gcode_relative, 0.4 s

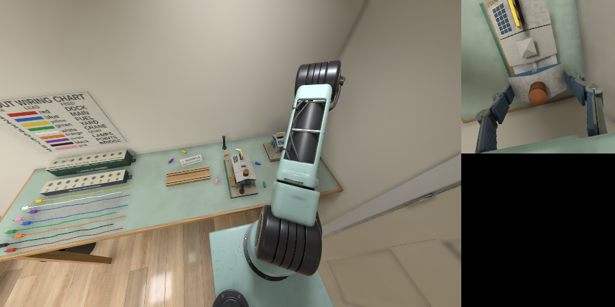R 533 -391 126, 0 0 -100, 100 -2 0, 96. Base. Head -11 52. Camera -6 120 741, 60 -12 -79, -20 -98 0

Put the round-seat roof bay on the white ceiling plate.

G91 G1 X0.4 Y10.1 Z-11.5 A0.1 B0.5 C0.0 S85.7
